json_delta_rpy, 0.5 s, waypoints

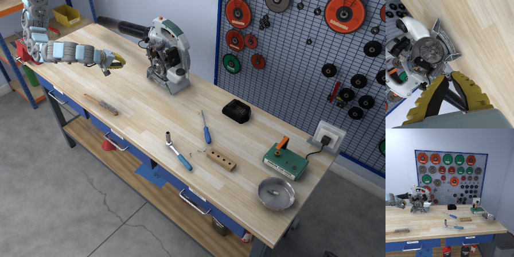R 462 210 209, -7 78 -62, -27 -61 -75, 6. Base. Camera 1727 -374 1150, -53 44 -73, 65 76 -1

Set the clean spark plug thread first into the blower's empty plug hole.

{"arm": {"position": {"x": 6.6, "y": 57.5, "z": 51.5}, "rotation": {"roll": -0.5, "pitch": -28.1, "yaw": 28.5}, "grip": 0.00}}
